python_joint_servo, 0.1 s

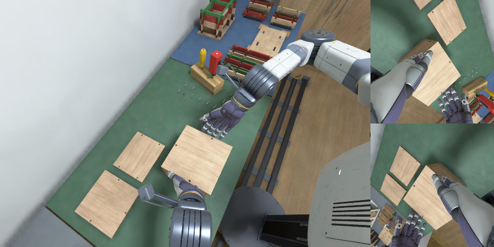R joints 55 54 -63 132 67 -63 161, 441 -45 260, 16 95 -28, 27 -32 -91, 31, tips 55 104 75, 27 143 97, 4 156 99, -18 147 94, -40 123 85. L joints 43 48 -49 132 65 -71 156, 442 44 261, 15 -95 -28, -28 -31 91, 33, tips 56 -103 74, 27 -145 95, 4 -157 98, -17 -148 93, -40 -123 85. Torso joints 804. Base. Camera 376 175 773, 26 -40 -88, -87 -49 -3
right.servo_j([0.960, 0.937, -1.098, 2.306, 1.171, -1.093, 2.809])
right.gripper.move(0.031)
right.move_thumb(0.055, 0.104, 0.075)
right.move_index(0.027, 0.143, 0.097)
right.move_middle(0.004, 0.156, 0.099)
right.move_ring(-0.018, 0.147, 0.094)
right.move_little(-0.040, 0.123, 0.085)
left.servo_j([0.750, 0.845, -0.849, 2.302, 1.142, -1.245, 2.725])
left.gripper.move(0.033)
left.move_thumb(0.056, -0.103, 0.074)
left.move_index(0.027, -0.145, 0.095)
left.move_middle(0.004, -0.157, 0.098)
left.move_ring(-0.017, -0.148, 0.093)
left.move_little(-0.040, -0.123, 0.085)
torso.move(0.804)
base.move(0.000, 0.000, 0.000)

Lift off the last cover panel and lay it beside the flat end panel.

right.servo_j([0.973, 0.935, -1.081, 2.316, 1.195, -1.094, 2.817])
right.gripper.move(0.029)
right.move_middle(0.004, 0.153, 0.102)
right.move_ring(-0.018, 0.143, 0.099)
right.move_little(-0.040, 0.124, 0.084)
left.servo_j([0.764, 0.841, -0.834, 2.309, 1.167, -1.247, 2.733])
left.gripper.move(0.031)
left.move_thumb(0.056, -0.103, 0.075)
left.move_index(0.027, -0.145, 0.096)
left.move_middle(0.004, -0.153, 0.103)
left.move_ring(-0.018, -0.146, 0.096)
left.move_little(-0.040, -0.124, 0.084)
